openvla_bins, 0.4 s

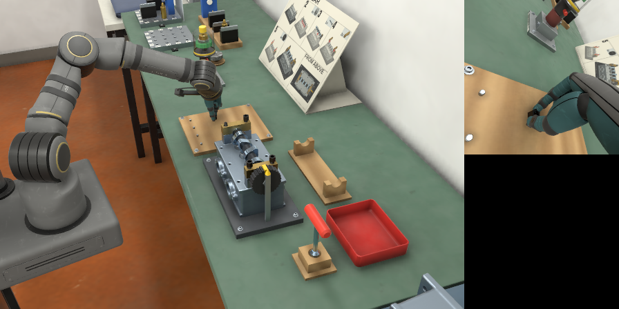R -53 -117 1476, 4 81 59, 25 -58 78, 2, tips 13 29 105, 14 49 106, 5 37 59. Base. Camera 784, -4 -81 -59

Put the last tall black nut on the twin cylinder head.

132 110 71 152 158 123 0 128 128 128 128 128 128 128 128 126 128 128 128
